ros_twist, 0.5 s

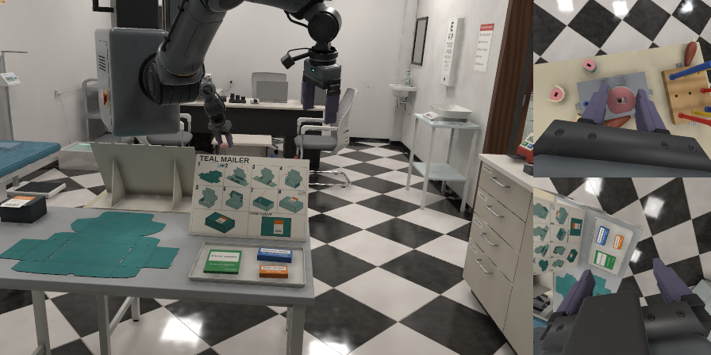R 374 -359 516, 12 19 -97, 2 -98 -19, 94. L 496 604 224, 40 36 -84, 66 -75 0, 42. Base. Camera -249 -1339 681, 43 86 -28, 90 -43 4

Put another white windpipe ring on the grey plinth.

right_twist: {linear: {x: 0.000, y: 0.000, z: 0.000}, angular: {x: 0.00, y: 0.00, z: 0.00}}
right_gripper: {position: 0.094}
left_twist: {linear: {x: 0.000, y: -0.002, z: -0.007}, angular: {x: 0.01, y: -0.01, z: -0.09}}
left_gripper: {position: 0.033}
cmd_vel: {linear: {x: 0.000, y: 0.000}, angular: {z: 0.000}}
